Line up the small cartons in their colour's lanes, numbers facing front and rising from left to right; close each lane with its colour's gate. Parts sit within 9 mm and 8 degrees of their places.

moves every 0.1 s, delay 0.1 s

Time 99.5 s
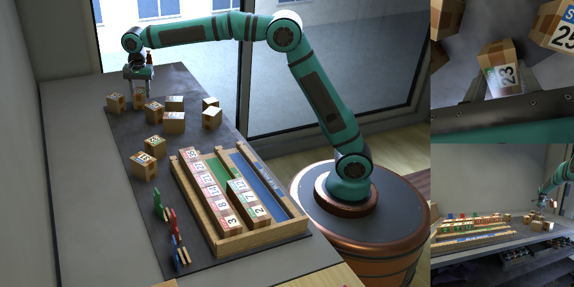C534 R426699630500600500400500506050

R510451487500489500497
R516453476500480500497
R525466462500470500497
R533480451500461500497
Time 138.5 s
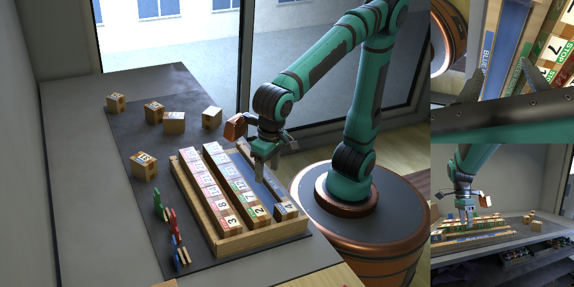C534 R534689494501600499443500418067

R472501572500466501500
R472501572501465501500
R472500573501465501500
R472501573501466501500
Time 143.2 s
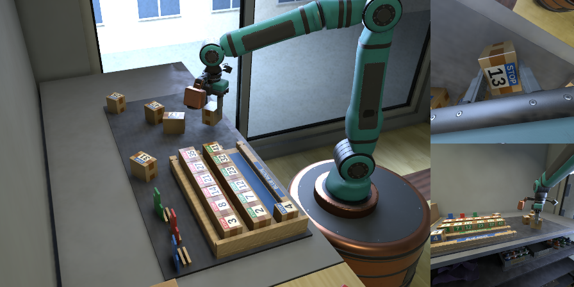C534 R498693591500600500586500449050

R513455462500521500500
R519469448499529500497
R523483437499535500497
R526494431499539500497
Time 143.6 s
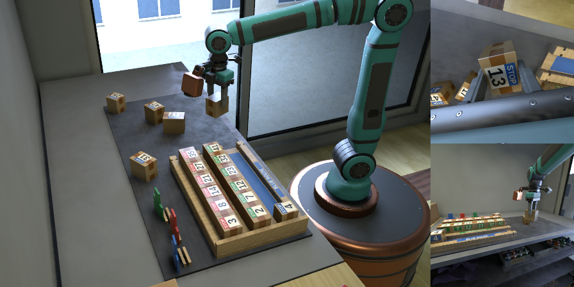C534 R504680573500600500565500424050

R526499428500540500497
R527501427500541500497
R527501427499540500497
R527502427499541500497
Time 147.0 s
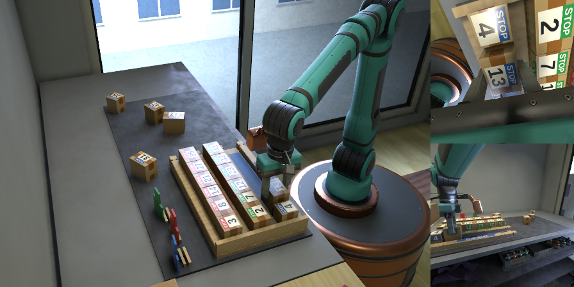C534 R541696473500600500407500463050

R500512497
R500506499
hold
hold
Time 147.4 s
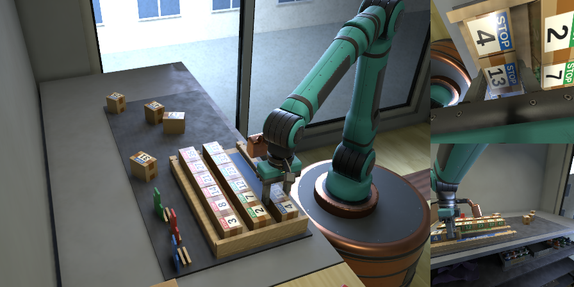C534 R542699472500600500407500464050

R499501500501500500517
hold
hold
hold
hold
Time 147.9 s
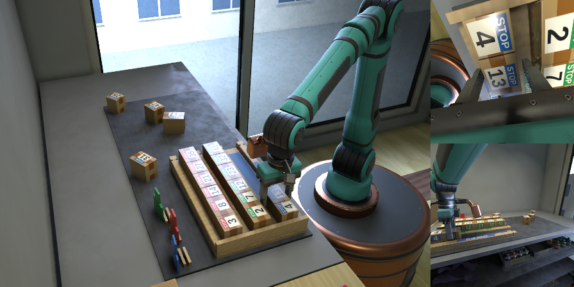C534 R542700472500600501407500464067

R500499501
R499498501
R499492501
R499485501
R500476501
R500473501
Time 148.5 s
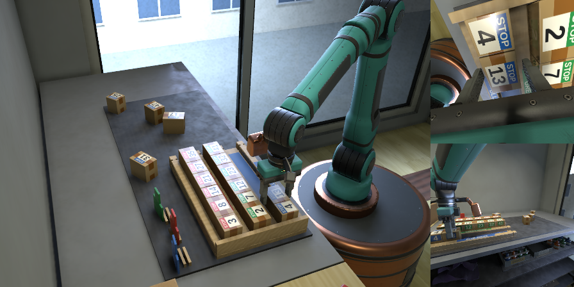C534 R542696472500600501407500464067

R499480501
R498490502499499499500
R495497507499498499500
R490499514500496500500
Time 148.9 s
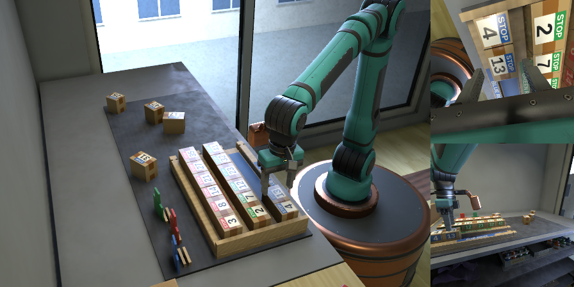C534 R541690472500600500407500463067

R481500527500492500500
R472500539500489500500
R463501551500485500500
R457500559500483500500
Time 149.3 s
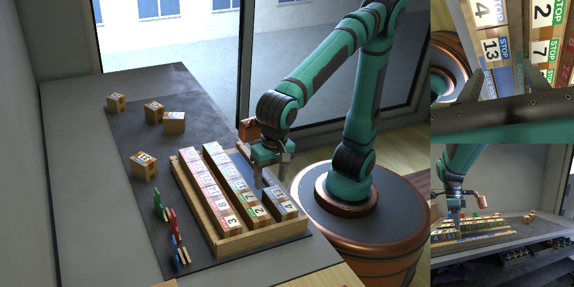C534 R534689482500600500412500453067

R454501564500481500500
R453501566500481501500
R453501566500481501500
R452500566501481501500
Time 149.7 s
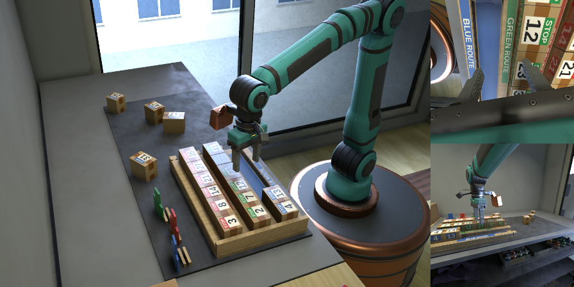C534 R518690505501600499425500434067

R452500566501480501500
R452501566501480501500
R453501566500481500500
R452501566500481500500
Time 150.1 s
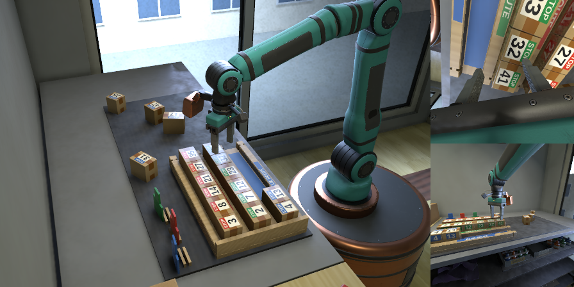C534 R502690529500600499444500417067

R452501566501481501500
R452501567501480501500
R452501566501480501500
R453501566501481500500
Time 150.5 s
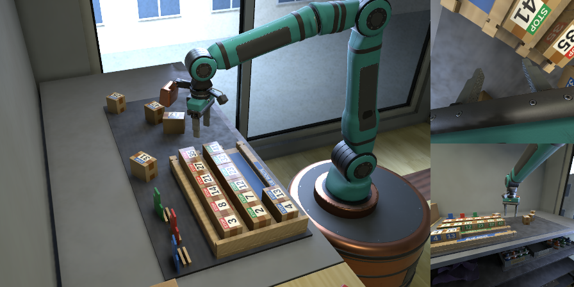C534 R485690552500600499466499406067

R454501564501482500500
R457501561500482501500
R463501552500485501500
R471502541500488501500
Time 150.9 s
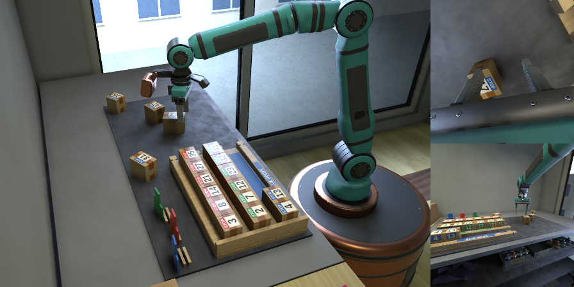C534 R469690575500600499488499401067

R481505526501492500500
R489508514
R496506506
hold
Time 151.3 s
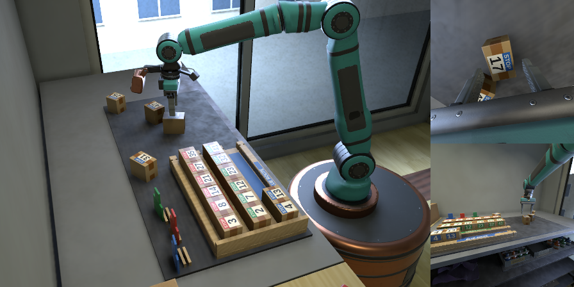C534 R462692584501600500498500400067

hold
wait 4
R501501500
hold
hold
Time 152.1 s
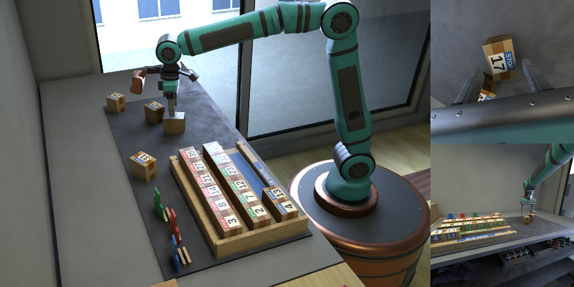C534 R463692584500600500498500400067

hold
R500504502
R500510502
R500519502
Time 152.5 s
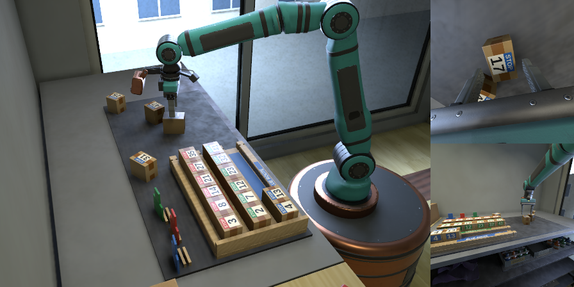C534 R463694584500600500498500400067

R501525501
R501524501500500501500
R500518501
R500509501
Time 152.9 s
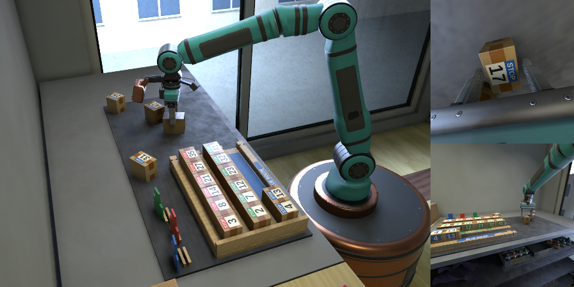C534 R463702584500600500498500400067

hold
hold
R500499501500500500481
hold
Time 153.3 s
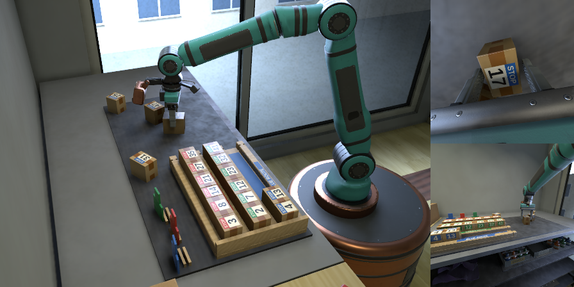C534 R463703584500600500498500400061

R500500501
hold
hold
R500500501500500500497
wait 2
R500493501499500500497
R501485500499500500497
R503469497500501500497
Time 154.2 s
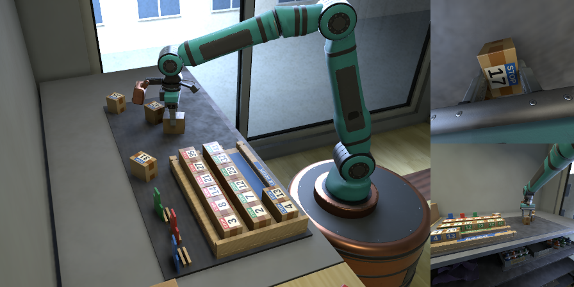C534 R463701584500600500498500400050

R507458493500503500497
R514451483500507500497
R522454473500510500497
R532466460500514500497
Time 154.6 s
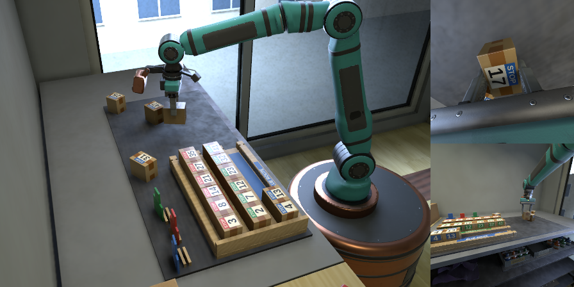C534 R466687580500600500492500400050

R539480452500518500497
R544491446500520499497
R545496443499521500497
R546500442499521500497
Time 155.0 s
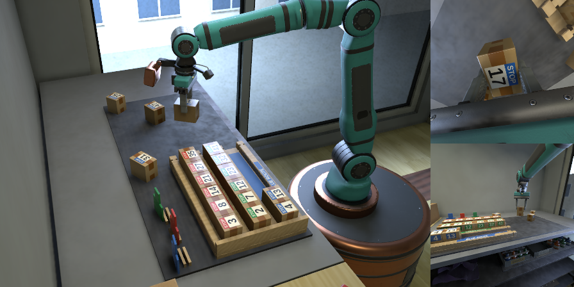C534 R480679562500600500470500405050

R546501442499522500497
R546501442499522499497
R546500441499521499497
R546500441499521499497
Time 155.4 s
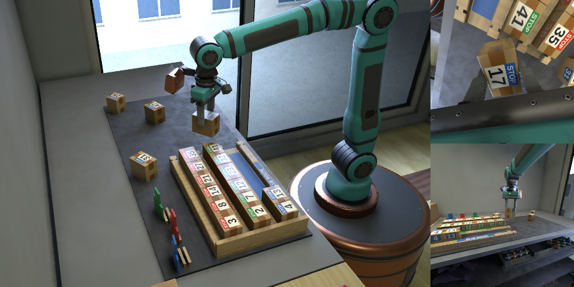C534 R497679541499600500445500417050

R546500442500521499497
R546501442499522499497
R545501441499521499497
R545500442499521500500
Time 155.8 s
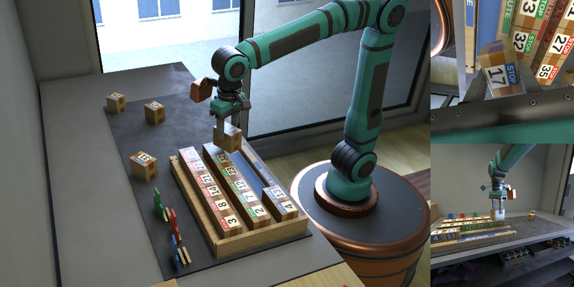C534 R514679519499600500424500435050

R544501443499520500500
R540506449499519499497
R533513457499516499497
R523523469499511499497
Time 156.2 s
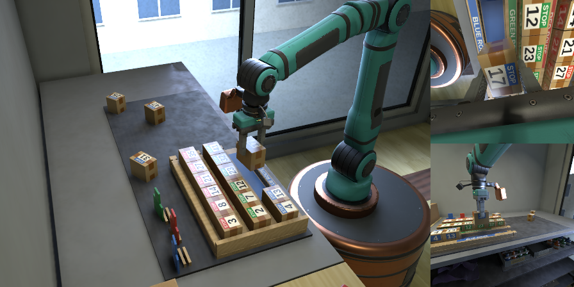C534 R529680499499600500410499456050

R515529479499507499497
R507527489499504499497
R502520496500502499497
R500510500500500500497
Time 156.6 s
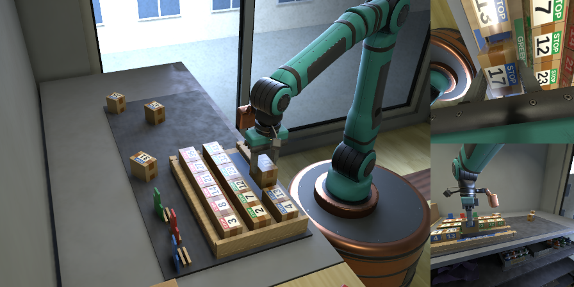C534 R535689491500600500407500464050

R499504501500499500497
R499500501499500500497
R499500501500500500497
R499500501500500500497
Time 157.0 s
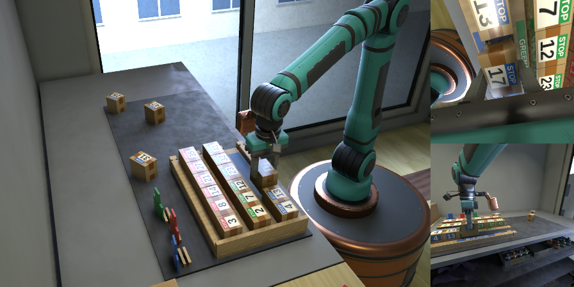C534 R535691491500600500407499464050

R499501500
R498504499
R498509498
R499516497
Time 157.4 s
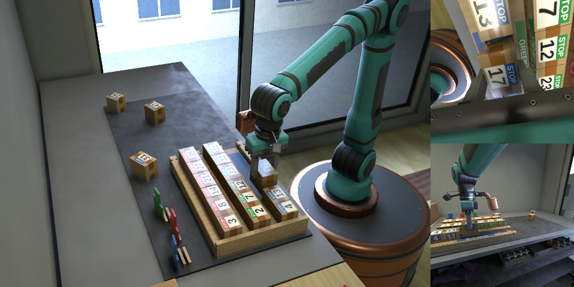C534 R535692491499600500407499464050

R500521496500499500500
R501519496
R501513497
R500506499
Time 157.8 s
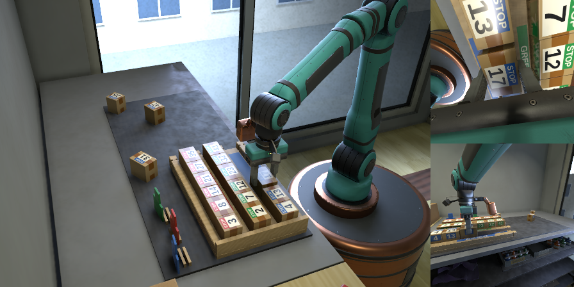C534 R535699489499600500407500463050

hold
hold
R499501501500500499517
hold
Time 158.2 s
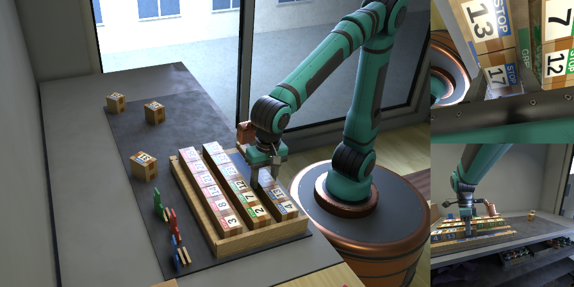C534 R535699489499600500407500463051

hold
hold
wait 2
R499496501
R499489501
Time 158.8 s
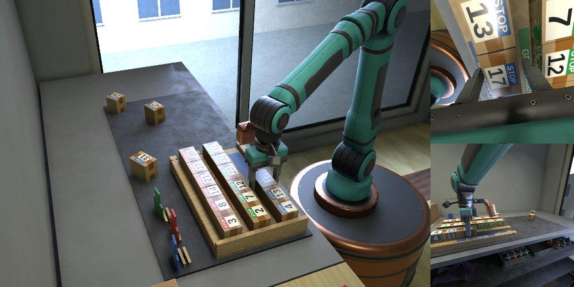C534 R535699489500600500407500463067

R499480501
R499473500
R499476501
R497485503
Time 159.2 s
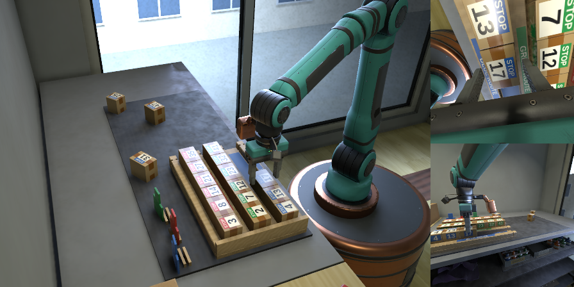C534 R535692489500600500407500463067

R491494508500499500500
R483499516500498500500
R472501528500496500500
R460501540500495500500
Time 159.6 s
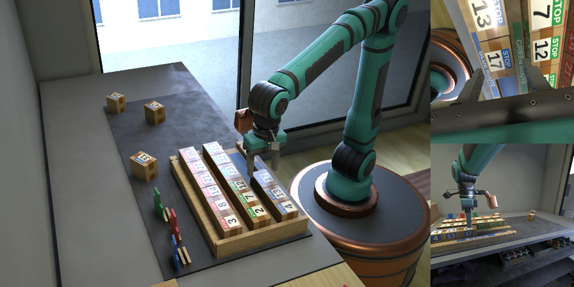C534 R531689492500600500408500461067

R451500548500494500500
R446500553500493500500
R443500555500493500500
R442500557500492501500
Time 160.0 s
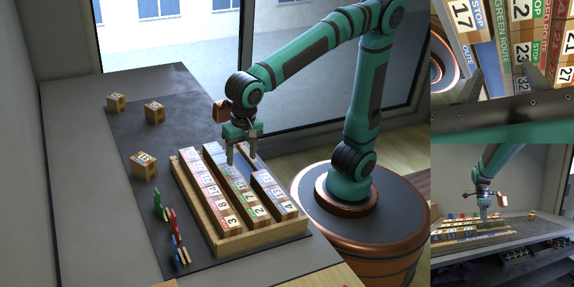C534 R514689510500600500411500454067

R442501557500493501500
R442501557501492501500
R442500557501493500500
R442500557501492500500
